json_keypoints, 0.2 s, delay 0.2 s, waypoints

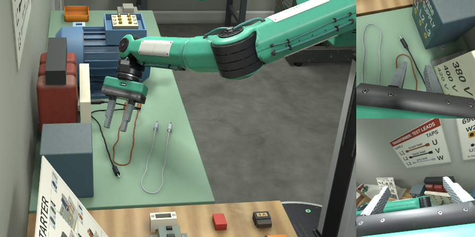R 506 -178 544, 83 51 -22, 44 -85 -31, 110. L 695 85 86, 33 52 -79, 85 -53 0, 36. Camera 876 1427 871, -22 -84 -49, -97 22 5
{"right": {"points": [406.8, -238.9, 571.4, 478.1, -122.7, 564.4, 534.8, -232.7, 524.5]}, "left": {"points": [655.3, 23.2, 180.3, 718.1, 70.8, 85.7, 671.0, 100.1, 85.4]}}

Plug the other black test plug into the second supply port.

{"right": {"points": [406.8, -238.4, 571.2, 478.0, -122.2, 564.2, 534.9, -232.2, 524.5]}, "left": {"points": [673.3, 49.7, 167.2, 720.3, 113.3, 72.8, 666.9, 128.5, 72.8]}}
